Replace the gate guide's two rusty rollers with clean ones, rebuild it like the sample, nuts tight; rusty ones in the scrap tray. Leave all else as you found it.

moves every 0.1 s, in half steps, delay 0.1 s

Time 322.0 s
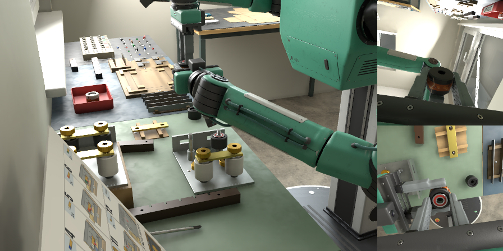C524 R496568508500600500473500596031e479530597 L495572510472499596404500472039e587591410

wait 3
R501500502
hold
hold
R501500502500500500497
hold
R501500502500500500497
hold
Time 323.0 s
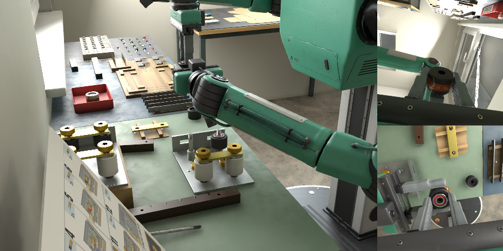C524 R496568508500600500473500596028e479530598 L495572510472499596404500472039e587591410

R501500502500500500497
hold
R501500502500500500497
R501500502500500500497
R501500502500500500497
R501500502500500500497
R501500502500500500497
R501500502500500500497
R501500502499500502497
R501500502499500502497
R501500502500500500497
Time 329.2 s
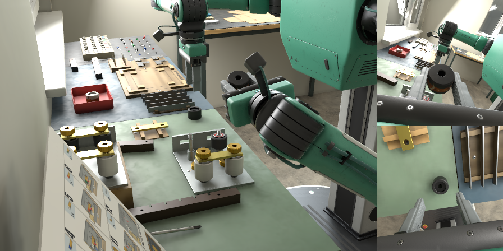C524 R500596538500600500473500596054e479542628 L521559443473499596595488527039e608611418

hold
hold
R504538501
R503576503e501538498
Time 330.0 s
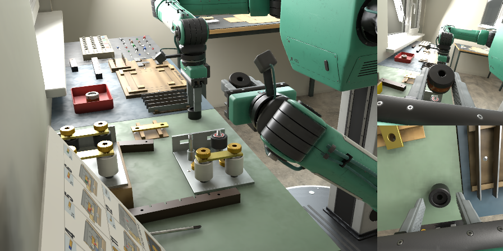C524 R501613538500600500473500596054e479550627 L521560442472499596596499528039e606613419

R501512502
hold
hold
hold
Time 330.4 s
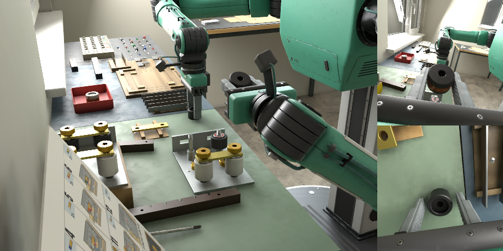C524 R501617538500600500473500596054e479553627 L521559442472499596596499528039e606613419

hold
hold
R500498500
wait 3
R501498502500500500460
R501498502500500500460
R501498502500500500460
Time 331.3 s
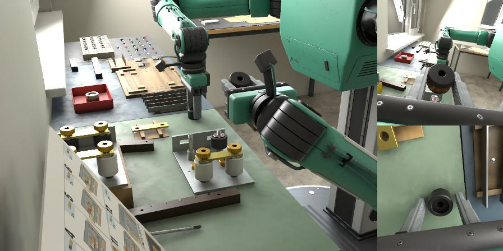C524 R501617538500600500473500596042e479553627 L521559442472499596596499528039e606613419

R502498501498500499490
R502494501498500499490
R501484502500500500490
R501458502
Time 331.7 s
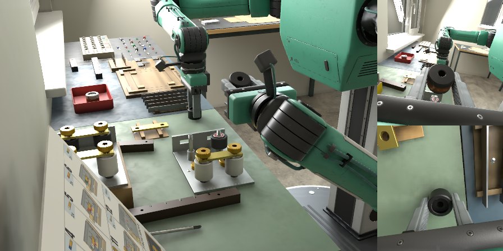C524 R501616538500600500473500596038e479553628 L521559442472499596596499528039e606613419

R501426502
R500408485e495448484
R501410456
R500430425
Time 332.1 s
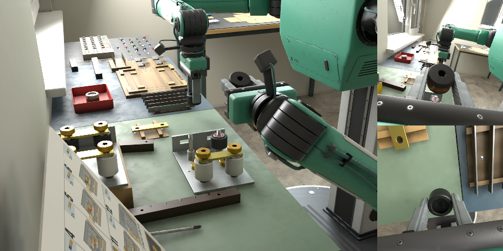C524 R500602537500600500473500596038e479545627 L521559442472499596596499528039e607612419

R496460403
R496480392
R497490388
R499492387e510492392
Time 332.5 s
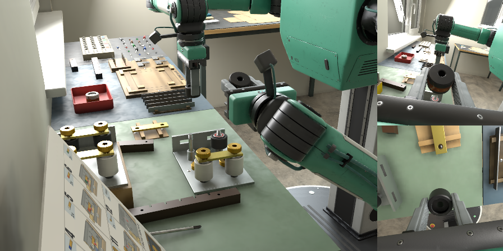C524 R499592516500600501473499596038e477540606 L521560442472499596596499528039e607612419

R499494387
R497494386
R495498388
R496506398
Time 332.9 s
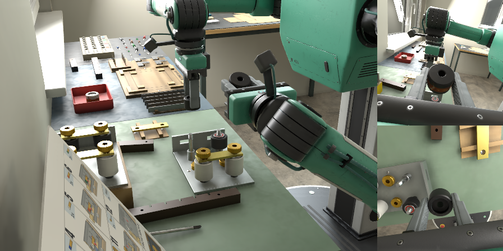C524 R498591491500600501473499596038e481539582 L521560442472499596596499528039e606613419

R497518420e529506425
R499518449
R500508481
R499502498
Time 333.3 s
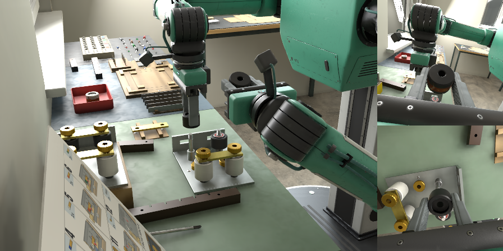C524 R498594473500600501473499596038e487539565 L521559442472499596596499528039e606613419

hold
hold
R499506504
R497516503
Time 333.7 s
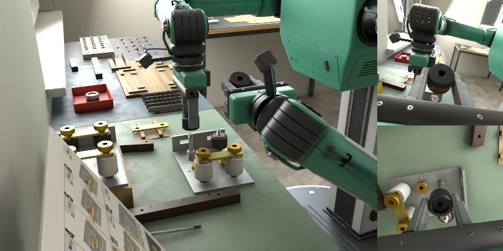C524 R498594472500600500473500596038e487540564 L521560442472499596596499528039e606613419

R499524504
R501530502
R501544502
R499554502
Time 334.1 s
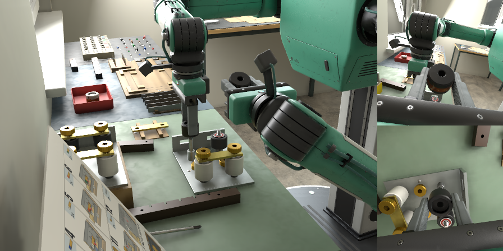C524 R497599472500600500473500596038e487543565 L521559442472499596596499528039e606613419

R501544502
R501524502
R501510502
hold
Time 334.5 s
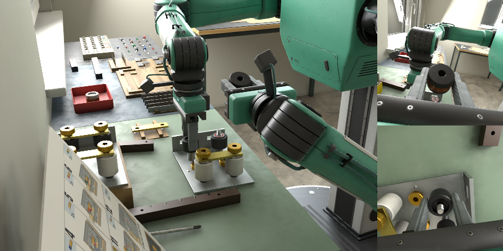C524 R497609472500600500473500596038e487548564 L521559442472499596596499528039e606613419

hold
R501498502500500500512
hold
hold
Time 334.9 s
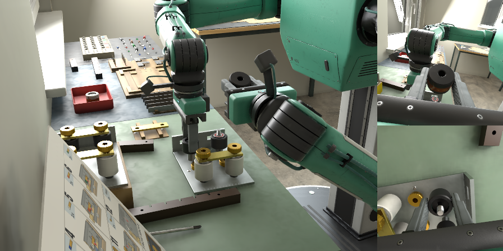C524 R497609472500600500473500596048e487549564 L521559442472499596596499528039e606613419

hold
R501494502
R501468502
R504438501500498500500e501466498
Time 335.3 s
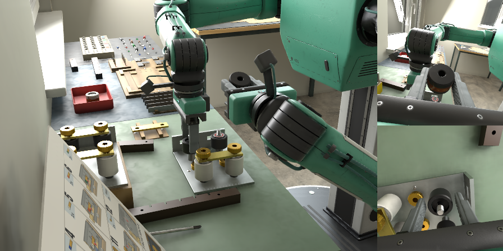C524 R497608472500600500473500596050e487549564 L521560442472499596596499528039e606613419

R508418500e502454494 Le499496502
R511406497e505454489
R516400496e508450488 Le496500501
R521394494e513446485
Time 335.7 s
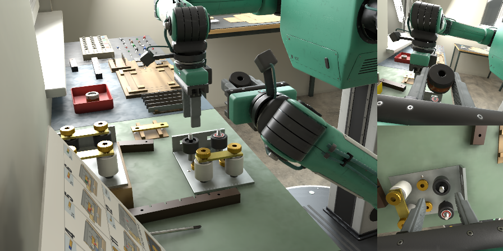C524 R499590471500600500472500596050e487540564 L521559442472499596596499528039e607612420

R523392492e517444484
R523390494
R520396498
R515402498 L500496506
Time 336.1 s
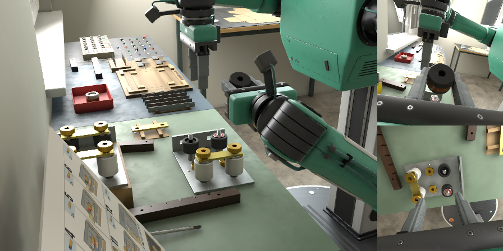C524 R503567470500600500472500596050e490527561 L521560442472499596596499528039e606613419

R508416500 L492498520
R504432501 L481500540
R501460502 L468500563
R501486502 L459500579
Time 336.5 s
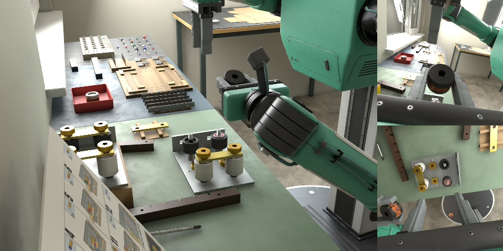C524 R505550469500600500472500596050e494518559 L518560448472499596596499528039e605613421

L455500585
L458500581499500502500
L463500572
L472500558
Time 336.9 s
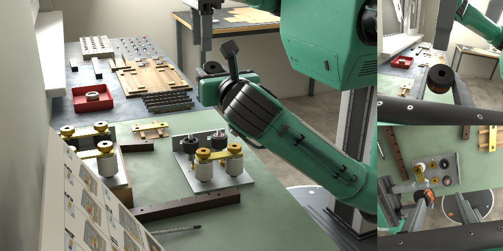C524 R505549469500600500472500596050e494517558 L508560465472499596596500528039e596617427

L482500538
L491498522
L496498511
hold
